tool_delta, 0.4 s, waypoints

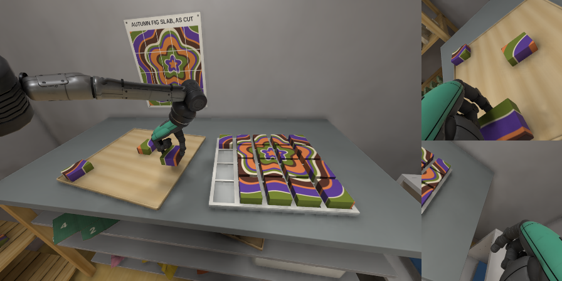R 472 165 135, 0 100 0, 31 0 95, 40, tips 15 9 124, 15 84 125, 6 44 74, -9 40 66, -21 39 60. L -148 302 423, 0 100 0, 98 0 -21, 33, tips 15 -14 124, 15 -79 125, 7 -44 66, -10 -40 58, -21 -40 53. Base. Head 18 21. Camera 391, -3 53 85, 100 6 0

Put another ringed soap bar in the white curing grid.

R499500501500500502499t500500500i500500500m500500499r500500500l501500499 L507611488500500492486t501484498i501515498m500499497r499499499l500499499 B501500500
